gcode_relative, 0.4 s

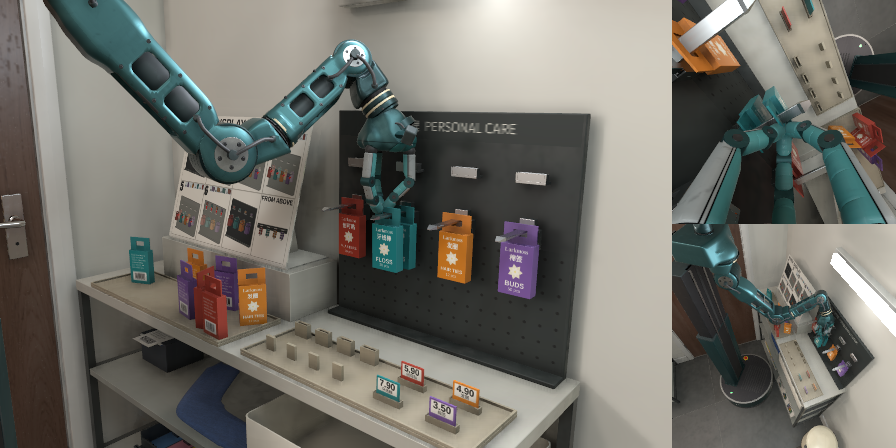R 558 78 254, -6 -3 -100, -90 43 4, 0, tips 0 -8 151, 9 5 153, -6 4 152. Base. Camera 265 -838 427, 22 95 -21, 97 -23 0

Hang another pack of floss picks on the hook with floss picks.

G91 G1 X5.9 Y4.3 Z-0.1 A0.0 B0.0 C0.0 S0.0
